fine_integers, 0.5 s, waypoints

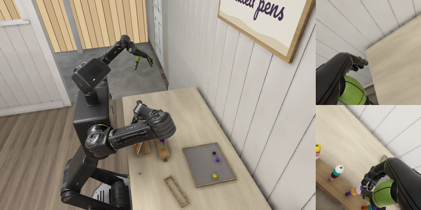R 355 -15 155, 0 0 -100, 99 16 0, 4, tips 15 38 124, 24 59 125, 6 56 125, -10 42 58, -21 41 52. L 339 432 347, 0 0 -100, -99 -10 0, 96, tips 15 12 123, 21 -106 124, 4 -106 125, -13 -107 122, -28 -104 102. Base. Camera 205 -893 1035, 13 78 -62, 98 -20 -5
35537,-1524,15455,20303,23951,1,426,1531,3815,12406,2410,5884,12537,611,5599,12472,-972,4240,5806,-2132,4072,5244,33872,43203,34716,-23308,21057,-12,9600,1505,1201,12308,2110,-10568,12423,397,-10621,12530,-1254,-10690,12154,-2815,-10437,10222,0,0,0

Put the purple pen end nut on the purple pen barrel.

35511,-1196,15404,28254,13596,75,0,1610,4427,12201,2208,5368,12334,612,5405,12473,-978,4248,5804,-2100,4068,5251,33896,43202,34720,-23296,21049,-21,9600,1503,1195,12310,2112,-10563,12425,395,-10616,12531,-1257,-10692,12153,-2817,-10435,10223,-66,-1,-1
